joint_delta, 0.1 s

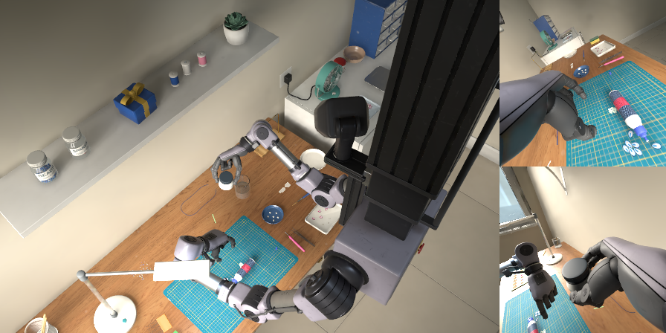R joints 35 -5 89 50 -91 5, 595 -37 297, -28 67 -69, 88 47 10, 48, tips 15 13 124, 23 76 125, 5 76 125, -12 43 56, -28 40 51. L joints 30 7 57 -132 98 90, 498 123 96, -16 -9 -98, 2 100 -9, 36, tips 15 -11 124, 24 -82 126, 5 -43 74, -11 -40 66, -27 -38 59. Torso joints 583. Base. Camera -100 668 1719, 37 -46 -81, -81 -58 -5

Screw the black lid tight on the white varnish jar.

R520500594475456570485t502520497i500492499m499488497r500499500l500500500 L489521498501447500499t500500500i500500500m500500500r500500500l500500500 B500500500
